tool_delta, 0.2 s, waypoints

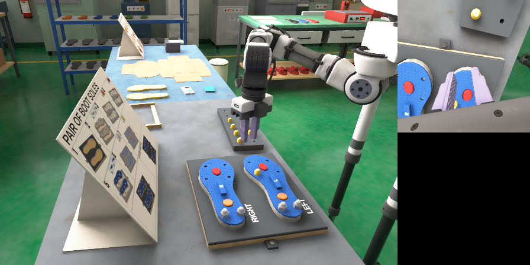R 152 416 749, 0 100 0, 84 0 54, 25. Base. Camera 510, 1 48 88, 100 -2 0

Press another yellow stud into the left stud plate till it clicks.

R553527506500500494503 B500500500
